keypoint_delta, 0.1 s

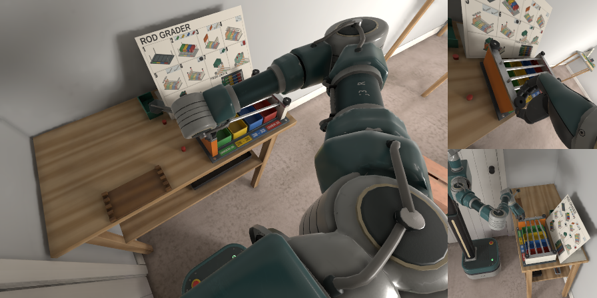R -39 489 357, 0 100 0, 32 0 95, 22, tips 12 27 124, 24 64 125, 6 64 125, -10 42 56, -22 41 51. Base. Head -32 59. Camera 626, 0 85 52, 100 0 0

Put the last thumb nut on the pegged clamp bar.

R499501500511499494490499508t501499500i500502500m500501500r499500501l500500500 B500500500
